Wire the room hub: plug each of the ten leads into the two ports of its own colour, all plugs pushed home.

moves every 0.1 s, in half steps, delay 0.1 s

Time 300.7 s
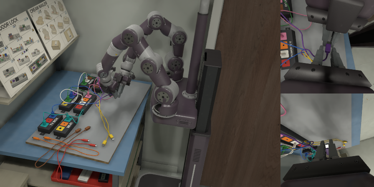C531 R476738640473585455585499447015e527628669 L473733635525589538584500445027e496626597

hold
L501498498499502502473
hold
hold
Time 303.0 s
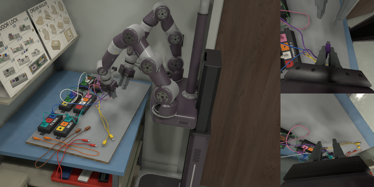C531 R483730656474595482557500418036e534615669 L471734635522594528577501437015e497626600

R519486564501536496500e530490515 L487500502480524520500
R520486567503536497500e534494513 L489498504482524519500
R521486568503536497500e532494514 L487498502485524521500
R521486568503538497500e531498510 L486498504485526524500e509496508
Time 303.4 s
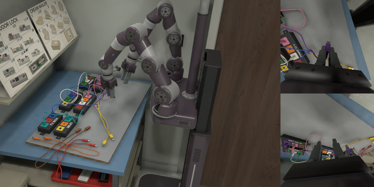C531 R487727669473596490533500405036e540613672 L468734636512599510564500423015e501626604

R521486568503538497500e529500509 L486498504485526524500e513496522
R523486569501536498500e525498508 L485498505485524524500
R523486569501536498500e519498508 L478498510488524524500
R521486568501536496500e518498507 L469496518489526522500
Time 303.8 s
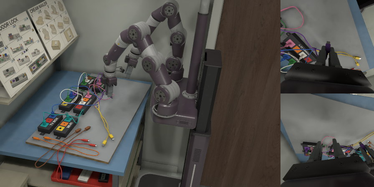C531 R491724684473596498505500400036e547613674 L465734638495600498548501412015e504625609

R521484568501536496500e513498506 L456494531492528522500
R521484568503536497500e509498508 L441492542493528520500
R517488551501528498500e505498507 L429492553494528519500
R509494523501514498500e502500504 L421494562497528516500
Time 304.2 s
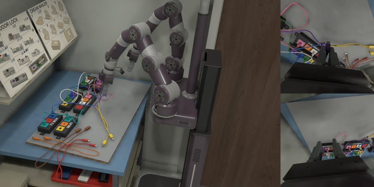C531 R495721699476597505478500402036e550612676 L455733644478597494529500404015e503629614

R503498505501506498500e499500502 L417492566500528516500
Re499500502 L416492568500528516500
L417492566501528514500
L416492568501528514500
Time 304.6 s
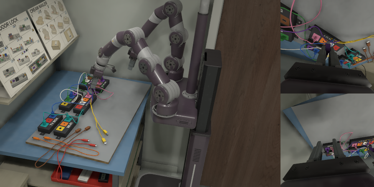C531 R496721702477597507472500404036e550612676 L437732659466594497508500400015e497638621

L416492568501526514500
L416492568504526514500
R501498498 L419496565504526514500
L421506562504526514500
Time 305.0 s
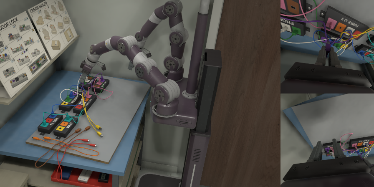C531 R496721702477597507472500404036e550612676 L418730674458591505487500401015e489653627

L434524549505522512500
L462554520505514507500
L487566491503508505500
L505542470
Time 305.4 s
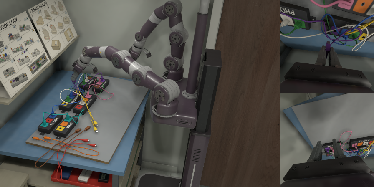C531 R496721703477597507472500404036e550612676 L405737684453588513473500404015e482674631

L515514463
L514502475
hold
L501500496
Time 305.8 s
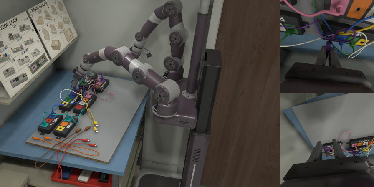C531 R496720702477597507472500404036e550612676 L406743679452586515471500404015e482667628

hold
hold
hold
hold
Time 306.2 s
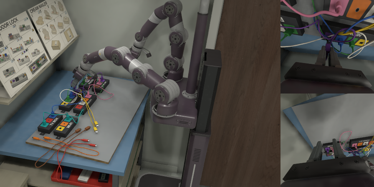C531 R496721703477597507472500404036e550612676 L406743679452587515471500404015e482667628

hold
R501498496 L501498496
hold
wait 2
L494496500500502503490
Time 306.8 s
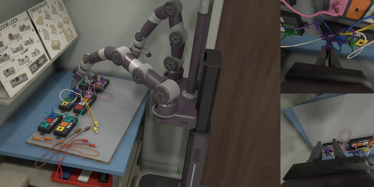C531 R496721702477597507472500404036e550612676 L406743679452587515471500404015e482667628

R503498497 L488496505502502504500
L484498507500502506500
L485500508500502506500
L490508505
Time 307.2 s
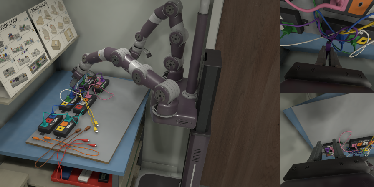C531 R496720702477597507472500404036e550612676 L404743680450585515470500405014e482670628

L496516502
L498522499502500501500
L501522498
L503516497
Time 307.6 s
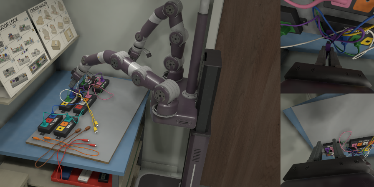C531 R496720702477597507472500404036e550612676 L402746681449585516470500405014e481674629

L507506495
L516498487
L525496480
L529496475
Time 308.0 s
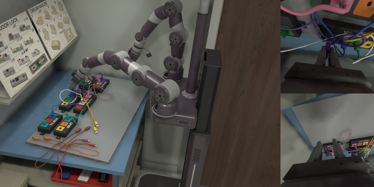C531 R496721702477597507472500404036e550612676 L403749680449584516469500405014e481672629

L529498478
L519498484
L505500494
L495500503
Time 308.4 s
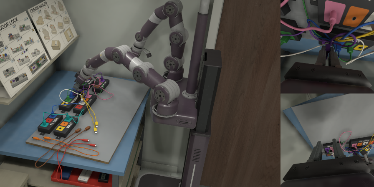C531 R496720702477597507472500404036e550612676 L408748676449584516469500405014e483664628

L488500508
L492502506
L497504500
L501504498
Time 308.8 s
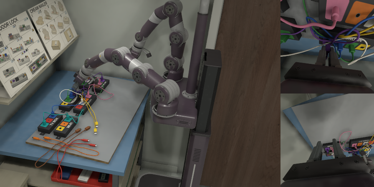C531 R496721702477597507472500404036e550612676 L406749678449585516470500405014e482668628

L501504498
L500508497
L500508497
hold
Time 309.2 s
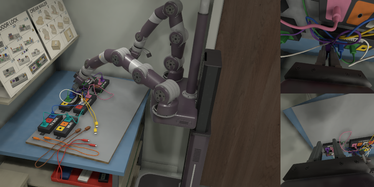C531 R496720702477597507472500404036e550612676 L406750678449584516469500405015e482669628

hold
L501512496
L502522494
L505528494498500496500
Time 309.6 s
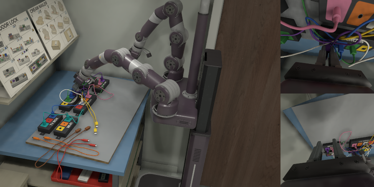C531 R496720702477597507472500404036e550612676 L406751678449584516469500405014e482669629

L508534491
L509540489497500495500
L512540489495500493500
R498498499
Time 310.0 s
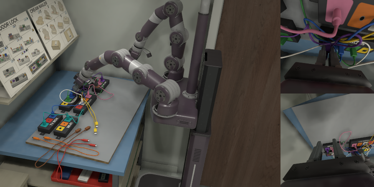C531 R496720702477597507472500404036e550612676 L406752678448584517470501405015e481671629

L509532489
L508524491497500495500
L506516492498500496500
L506514492
